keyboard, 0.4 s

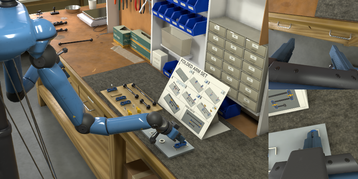R 226 1131 1549, 61 71 34, 48 1 -88, 4. L -443 1091 2212, 27 81 52, 52 33 -78, 94. Base. Camera 1192, 0 48 87, 100 0 0

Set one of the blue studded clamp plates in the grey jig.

R> a3 f5 s1 l1 x4
